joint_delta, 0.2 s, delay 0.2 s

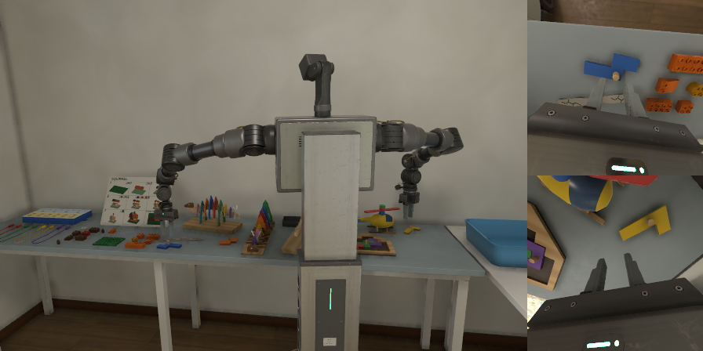R joints 80 64 -112 91 -60 -4 81, 444 -509 852, 0 1 -100, 58 -82 -1, 33. L joints 59 71 -94 55 -57 10 59, 373 714 812, 0 0 -100, 32 95 0, 33. Torso joints 814. Base. Camera -1293 215 1450, 98 1 -21, 0 -100 -2

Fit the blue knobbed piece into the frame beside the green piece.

R458394516211515607492500 L500501500502501499501500
